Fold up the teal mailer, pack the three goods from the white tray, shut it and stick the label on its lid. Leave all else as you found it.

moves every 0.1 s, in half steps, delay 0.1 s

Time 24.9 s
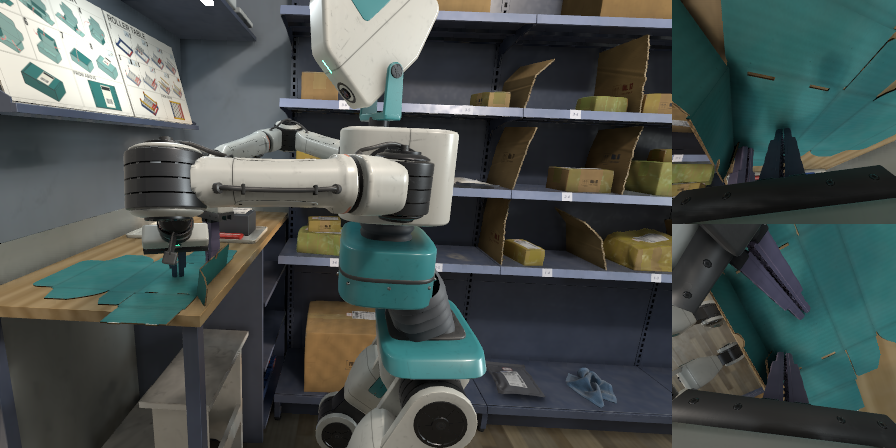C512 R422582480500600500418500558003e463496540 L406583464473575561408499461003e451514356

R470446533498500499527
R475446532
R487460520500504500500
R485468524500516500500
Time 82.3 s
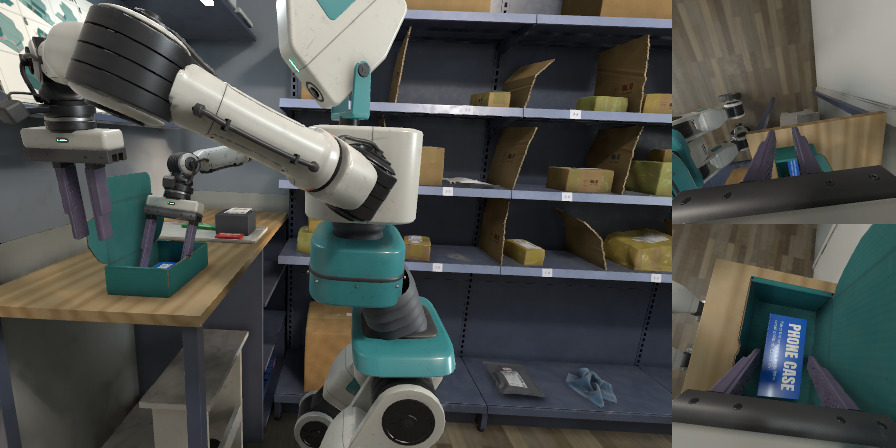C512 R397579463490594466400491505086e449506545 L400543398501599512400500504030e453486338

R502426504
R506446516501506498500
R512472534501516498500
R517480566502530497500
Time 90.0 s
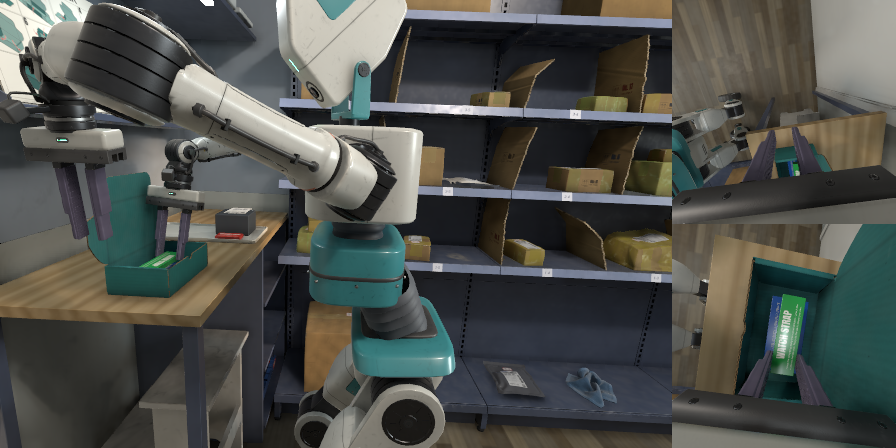C512 R398577472491598483400491504041e449499543 L400543398501599512400500504030e453486338

R500518500
hold
hold
hold
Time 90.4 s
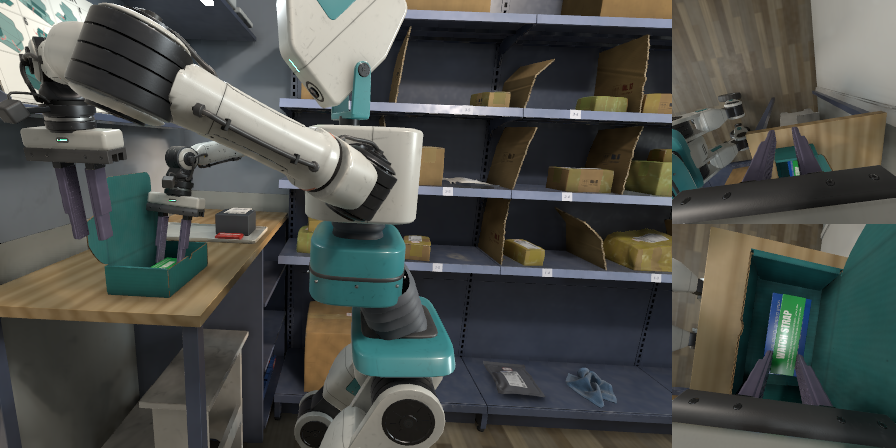C512 R398580472491598483400491504049e448501542 L400543398501599512400500504030e453486338

hold
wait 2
R498480499
R498460499
R498446499
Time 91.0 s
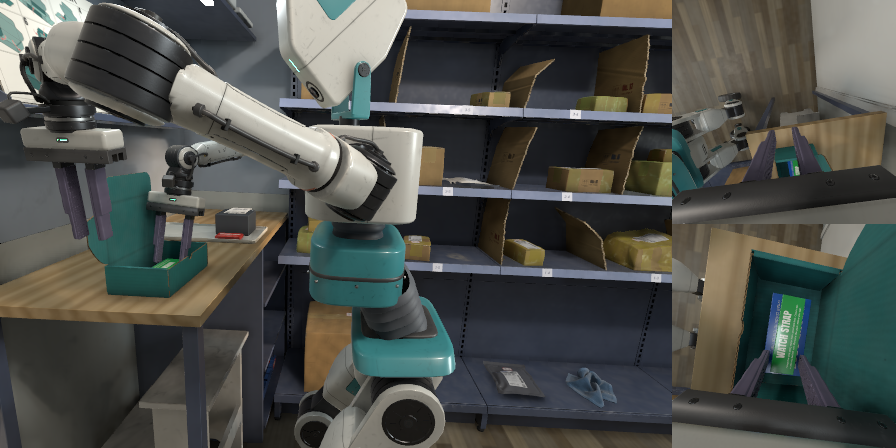C512 R397578472491598483400491504053e448500543 L400543398501599512400500504030e453486338

R501442503500500500513
R508458517
R516476534500498500530
R526484564499498497500e537492550
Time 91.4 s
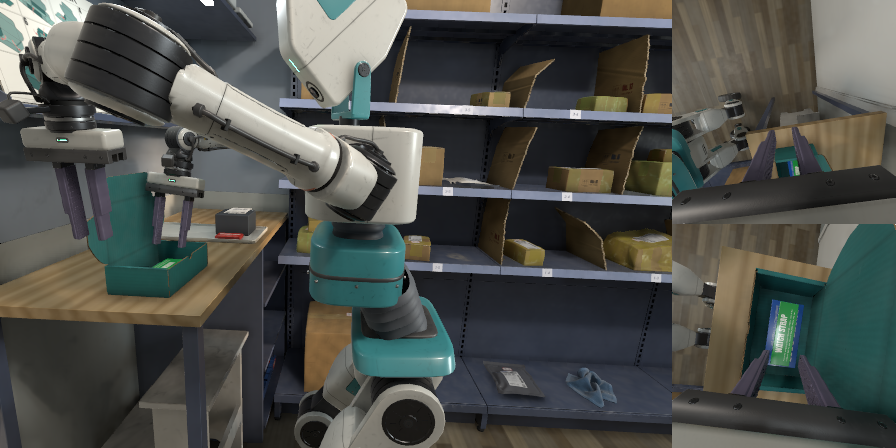C512 R398567473490598483400491504061e450496544 L400543398501599512400500504030e453486338

R534482588500500496517
R535490605500498496500
R530502614500498496504
R522514618499498494500
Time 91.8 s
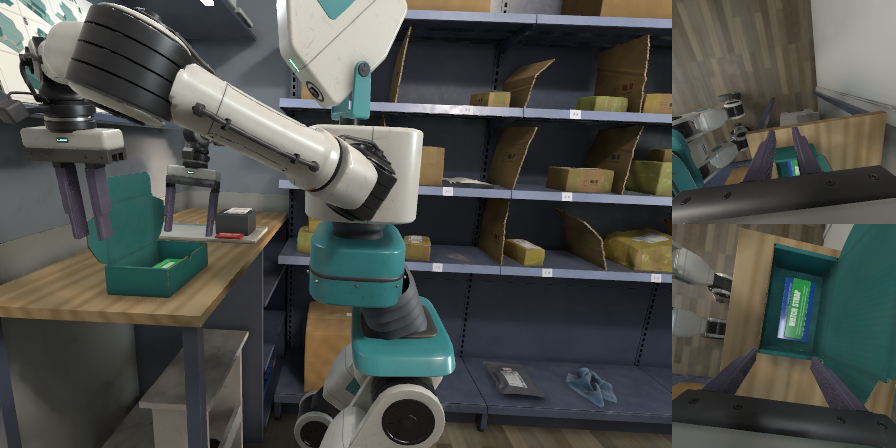C512 R404564491492598483400493503099e461496558 L400543398501599512400500504030e453486338

R515522618500498496500
R512526619500498496500e555516540
R510528618500498496500e548518533
R509524620502498497500e544520528
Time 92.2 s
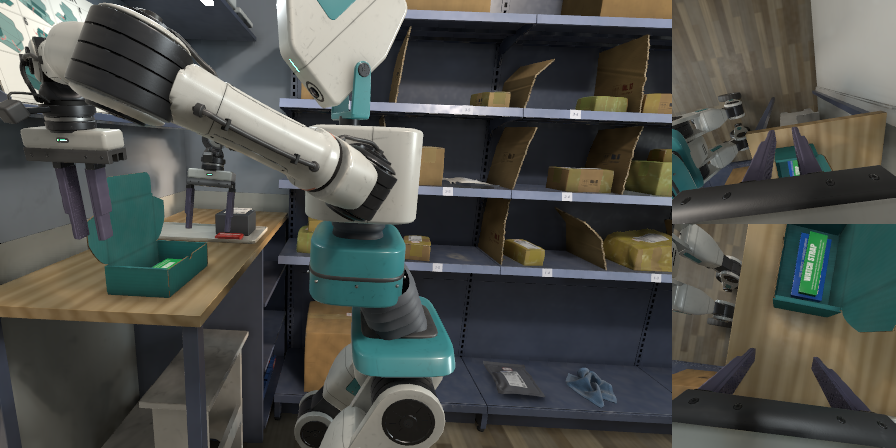C512 R408568518496598482400496501103e475501570 L400543398501599512400500504030e453486338

R509524620502500497500
R510522615502500497500
R510520604502498497500
R507516578
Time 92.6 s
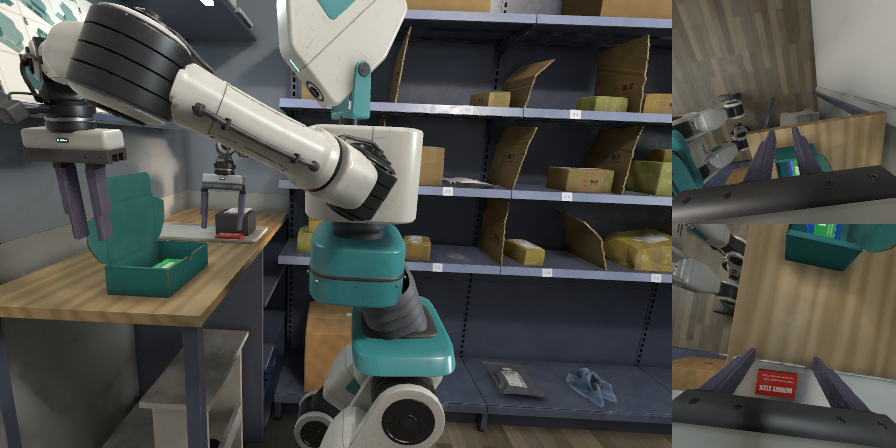C512 R410573544499598482400499501103e484506575 L400543398501599512400500504030e453486338

R504512550
R501504524
hold
hold
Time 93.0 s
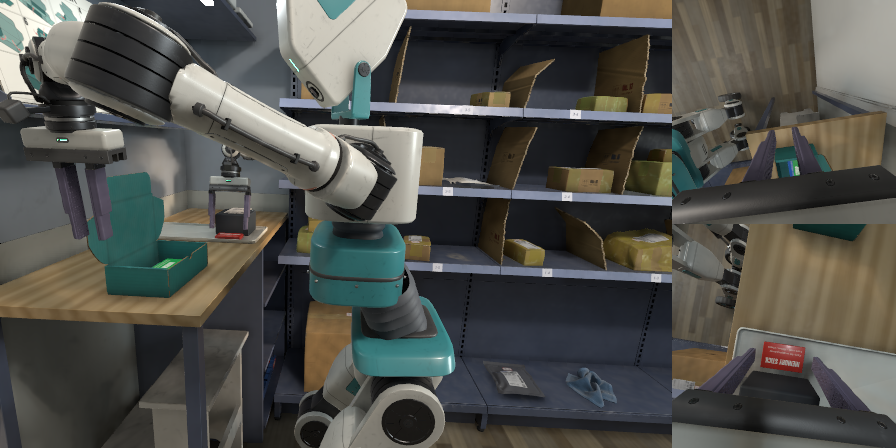C512 R411576556500598482400499500103e486507576 L400543398501599512400500504030e453486338

hold
hold
R500522500
R500542500
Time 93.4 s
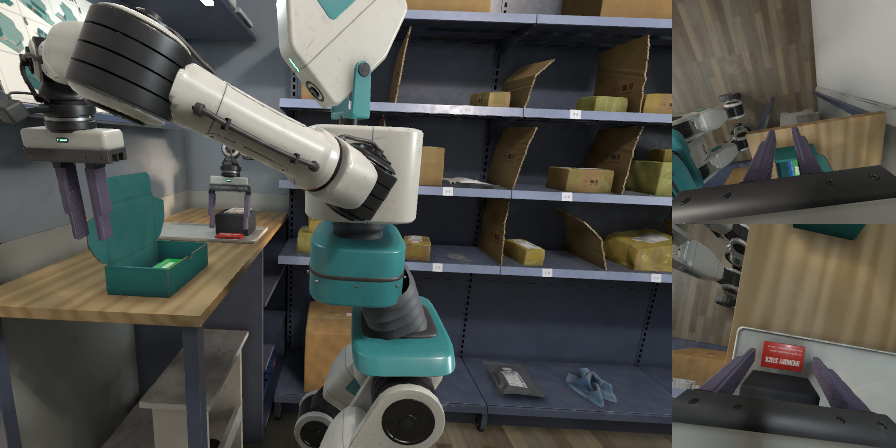C512 R411576556499598483400499500103e486507576 L400543398501599512400500504030e453486338

R500540500
R500526500
R501512498
R500504500500502500500
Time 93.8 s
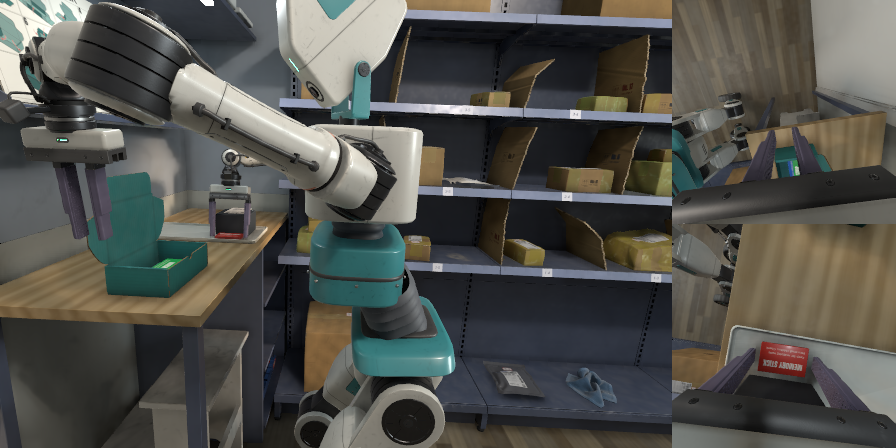C512 R411584556500598483400500500103e486509576 L400543398501599512400500504030e453486338

R500502500500502500478
hold
hold
hold
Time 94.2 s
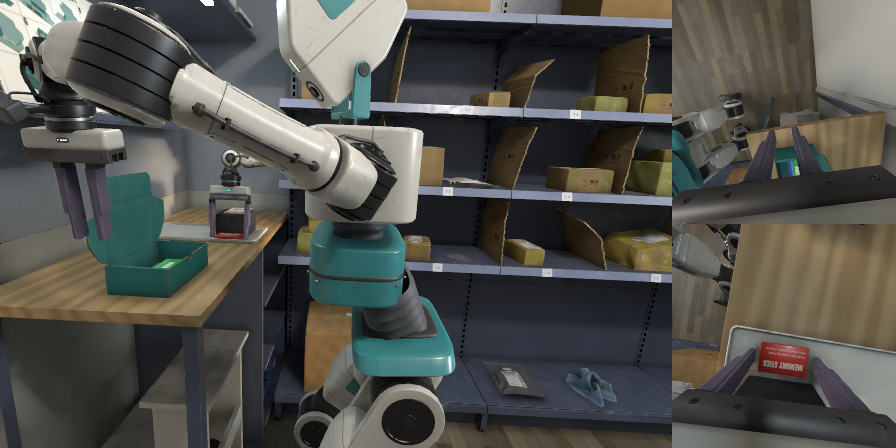C512 R411584556500599483400500501103e486509576 L400543398501599512400500504030e453486338

hold
R498502499500500500495
hold
hold
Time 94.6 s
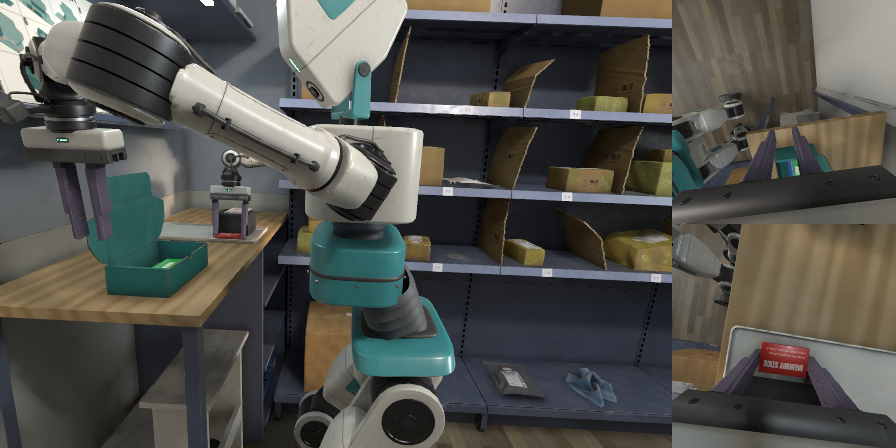C512 R412584556500599483400500501083e486509576 L400543398501599512400500504030e453486338

hold
R498490499
R499476497500498500500
R500470486500494500500
R496468469500488500500e492484495
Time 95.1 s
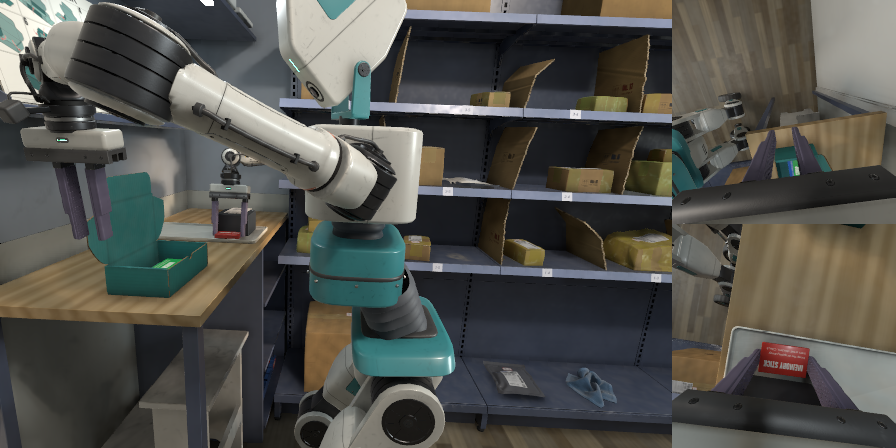C512 R411581556500599483400500500083e486509576 L400543398501599512400500504030e453486338

R493458444502478501500e479478489
R491446418501466503500e472476484
R490446401502458504500e462474478
R488452393502454504500e453470470
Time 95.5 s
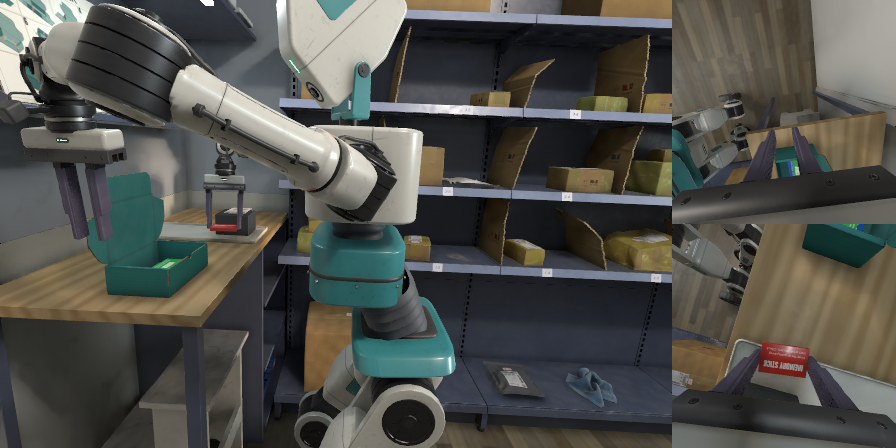C512 R410572544501599484401498483083e482505574 L400543398501599512400500504030e453486338

R485464386503448507500
R485476382503444507500
R486486380505444508500
R488490378506442509500
